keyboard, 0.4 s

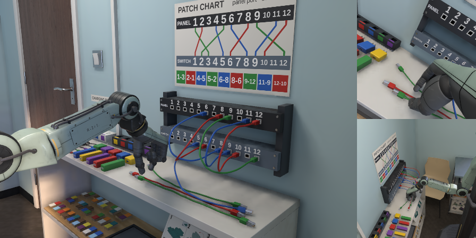R -104 359 953, -10 99 9, 67 0 74, 8, tips 19 37 149, 21 76 150, 8 52 89, -14 49 79. Base. Camera 411, 0 20 98, 100 0 0

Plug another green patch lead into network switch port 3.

> a1 f3 s1 k1 j1 thumb 0 -2 0 index 0 1 0
